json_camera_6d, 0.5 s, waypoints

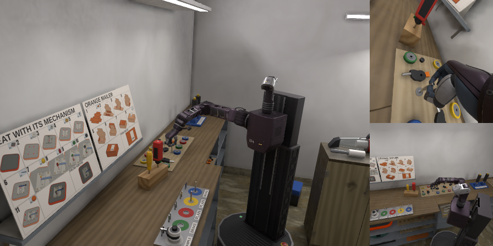R -87 152 1828, -4 95 32, -82 15 -55, 0, tips 14 28 90, 16 45 92, 6 37 56, -8 34 50, -18 34 45. Base. Camera 817, 4 -95 -32
{"arm": {"position": [-0.087, 0.152, 1.828], "rotation": [0.569, 0.284, -0.772, -0.821, 0.148, -0.551], "gripper": 0.000, "thumb": [0.014, 0.028, 0.090], "index": [0.016, 0.045, 0.092], "middle": [0.006, 0.037, 0.056], "ring": [-0.008, 0.034, 0.050], "little": [-0.018, 0.034, 0.045]}, "base": [0.000, 0.000, 0.000]}

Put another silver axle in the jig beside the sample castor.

{"arm": {"position": [-0.067, 0.180, 1.710], "rotation": [0.576, 0.283, -0.767, -0.816, 0.152, -0.557], "gripper": 0.000, "thumb": [0.015, 0.032, 0.089], "index": [0.016, 0.041, 0.090], "middle": [0.006, 0.037, 0.055], "ring": [-0.009, 0.035, 0.049], "little": [-0.018, 0.034, 0.044]}, "base": [0.000, 0.000, 0.000]}
